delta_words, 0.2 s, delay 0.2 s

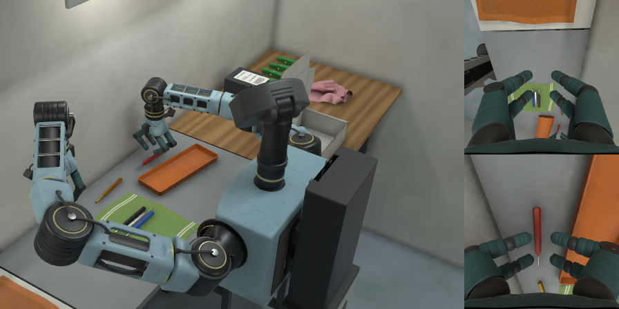R -168 1131 1616, 0 100 -1, 82 -1 -58, 23, tips 19 -20 108, 19 19 108, -19 19 108, -19 -19 108. L -335 932 1127, 0 100 0, -85 0 53, 27, tips 19 22 131, 19 -22 131, -19 -22 131, -19 22 131. Base. Camera 1162, 4 57 82, 100 -7 0

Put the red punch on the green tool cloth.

R left 4 down 30 away 3 tipaway 0 open 3t500499502i500502502m500502502r500498502 L right 0t500499500i500500500m500500500r500501500 B500500500
